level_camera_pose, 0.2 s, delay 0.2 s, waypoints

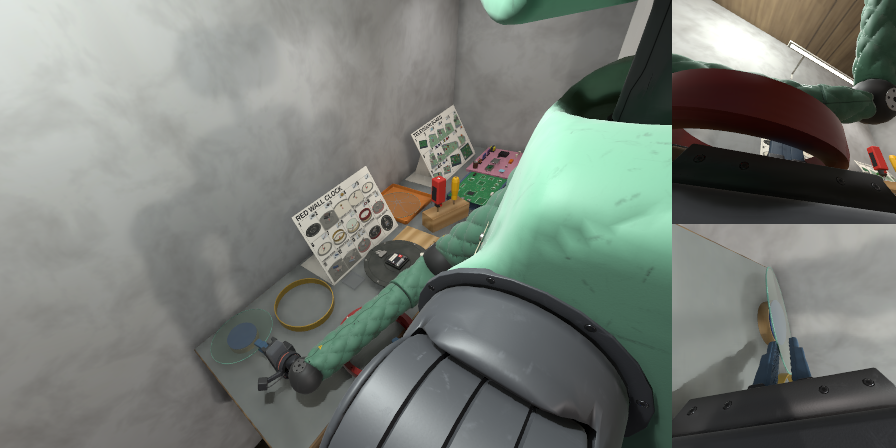R -364 825 529, -77 23 60, -18 -97 14, 16. L 42 846 511, -25 -88 41, 85 0 53, 0. Base. Camera 888, -10 60 79, 99 16 0
R409706382423523560482403514016 L511712378475412541585500553000 B500500500

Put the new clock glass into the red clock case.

R408710383430545555465411528024 L511712378475412542586501552000
